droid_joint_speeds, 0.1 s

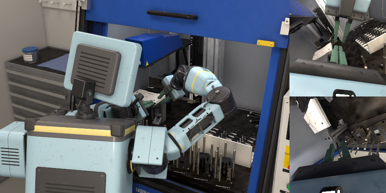R joints -29 132 59 91 -44 55 -114, 576 -209 269, 30 57 -77, -50 -59 -63, 22. L joints 101 2 -77 107 5 -77 28, 521 -163 272, 87 -48 -14, -43 -58 -69, 2. Torso joints 445. Base. Camera -1190 -467 1083, 90 17 -41, 18 -98 -2

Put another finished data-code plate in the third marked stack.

[0.06, 0.13, -0.42, -0.58, -0.10, 0.29, 0.53, 0.80, 0.28, 0.10, -0.13, 0.14, 0.57, -0.05, -0.63, 1.00, -0.001, 0.000, 0.000, 0.00]
